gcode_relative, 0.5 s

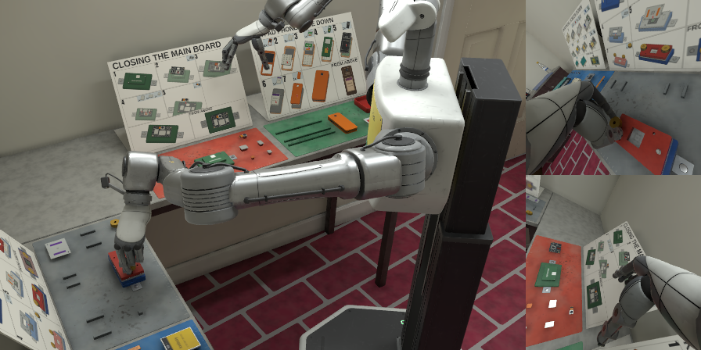R 483 -475 241, 0 0 -100, 100 0 0, 104, tips 9 -10 133, 25 112 135, 7 113 135, -11 113 131. L 681 233 53, 1 2 -100, 2 -100 -2, 9, tips 16 -34 133, 16 -68 135, 7 -49 67, -12 -47 61. Base. Camera 277 1295 1096, 7 -81 -58, -100 -9 1

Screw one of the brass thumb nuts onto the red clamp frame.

T2 G91 G1 X0.4 Y-0.2 Z-2.2 A0.1 B-0.2 C-1.0 S0.0
T2 M100 (thumb) -0.6 0.9 0.8
